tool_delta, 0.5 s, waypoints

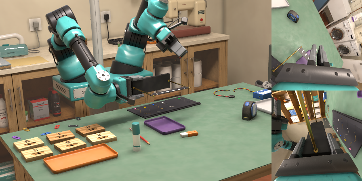R -11 470 1719, 85 1 53, -1 100 0, 60. L 156 336 1684, 60 56 -57, -31 -50 -81, 7. Camera 1401, -1 27 96, 100 5 0

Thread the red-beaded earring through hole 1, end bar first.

R500499500501500499490 L499498501500500500498
